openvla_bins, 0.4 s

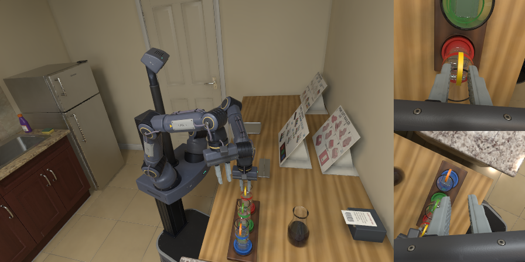R 99 172 823, 18 94 29, -96 23 -14, 22. L 235 277 1109, 13 87 48, -95 -2 30, 22. Base. Camera 991, -13 -87 -48

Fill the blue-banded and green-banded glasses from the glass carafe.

128 128 128 128 128 128 52 130 114 119 125 127 128 144 128 128 128
